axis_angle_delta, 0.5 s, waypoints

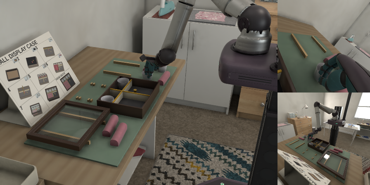R 529 -213 846, 24 -13 -96, 53 -82 24, 1, tips 15 39 124, 24 56 125, 6 53 125, -10 41 59, -21 40 54. Base. Camera 55 1248 1599, 30 -82 -49, -94 -34 0

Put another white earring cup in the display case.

position: 0.2 0.7 5.3; gripper: 0.0; thumb: 0.1 0.9 -0.3; index: -0.1 -0.3 -0.1; middle: 0.0 -0.4 -0.2; ring: 0.0 0.2 -0.3; little: 0.0 0.1 -0.2
base: 0.0 0.0 0.0
